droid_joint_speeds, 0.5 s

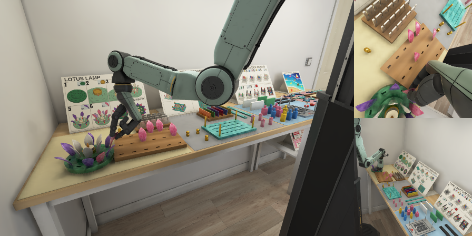R joints 13 14 92 9 -110 134, 576 -59 83, 46 48 -75, -68 -36 -64, 0, tips 19 46 148, 22 65 150, 8 54 76, -14 52 67. Torso joints 832. Base. Camera 209 425 357, 24 -90 -36, -97 -25 -2

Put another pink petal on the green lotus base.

[-0.01, 0.02, -0.07, 0.02, 0.05, 0.05, 1.00, 0.000, 0.000, 0.000, 0.000, 0.000, 0.000, 0.000, 0.000, 0.000, 0.000, 0.000, 0.000, 0.000, 0.000, 0.000, 0.000]
